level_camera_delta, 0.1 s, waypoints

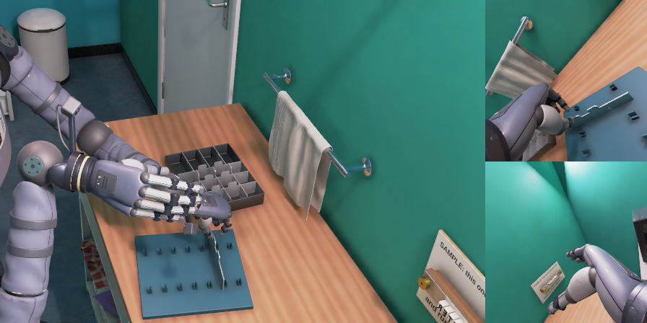R -48 691 858, 85 33 41, 51 -29 -81, 96, tips 15 -12 123, 21 106 124, 4 106 125, -13 107 122, -28 104 102. L 29 1134 1219, 6 98 21, -94 13 -33, 4, tips 15 -33 125, 16 -61 126, 6 -44 74, -10 -41 66, -22 -39 59. Base. Camera 1227, 5 60 80, 100 -8 0

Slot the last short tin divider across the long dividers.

R499500499 L500503500500501500501t500500500i500500500m500500500r500500500l500500500 B500500500
